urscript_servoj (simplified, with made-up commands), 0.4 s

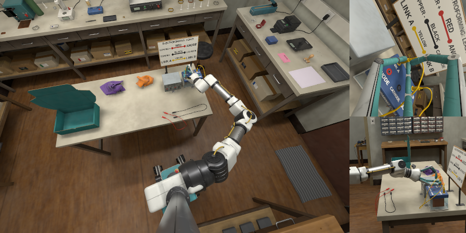R joints 53 64 -49 85 -139 26 -86, 810 -428 958, 94 0 -35, 18 -86 48, 10, tips 0 -9 200, 12 7 167, -9 7 201. Torso joints 318. Base. Camera 84 -33 1820, 37 -15 -92, -38 -93 0
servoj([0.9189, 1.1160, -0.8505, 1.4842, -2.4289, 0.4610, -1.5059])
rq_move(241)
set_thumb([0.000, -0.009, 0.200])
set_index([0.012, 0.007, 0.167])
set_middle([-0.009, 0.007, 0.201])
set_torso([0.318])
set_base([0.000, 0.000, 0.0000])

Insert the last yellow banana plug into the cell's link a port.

servoj([0.9141, 1.1132, -0.8500, 1.4816, -2.4348, 0.4586, -1.5033])
rq_move(255)
set_thumb([0.000, 0.002, 0.196])
set_middle([0.004, -0.008, 0.195])
